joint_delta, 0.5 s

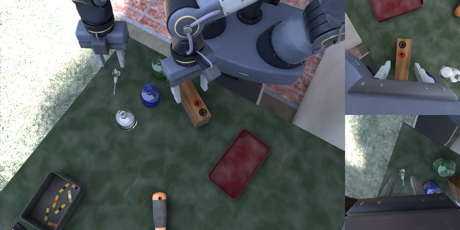R joints 6 4 -1 114 -20 55 -19, 384 -292 67, 12 5 -99, -36 93 0, 44. L joints -56 40 -7 92 -25 69 111, 384 -63 74, 16 20 -97, 77 -64 0, 66. Torso joints 418. Camera 644 -2 636, -31 -13 -94, -40 92 0

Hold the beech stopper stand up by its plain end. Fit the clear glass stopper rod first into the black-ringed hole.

R516553484542480400508500 L507539487542487417528500
